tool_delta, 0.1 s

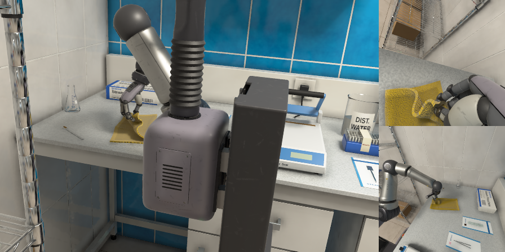R -156 407 1144, 18 98 11, -83 22 -52, 0, tips 11 43 99, 18 49 105, 1 48 105, -11 44 102. Camera 481, 2 35 94, 100 -6 0

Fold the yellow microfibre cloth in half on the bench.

R498507489507504516500t507524483i499479490m503488494r500500500
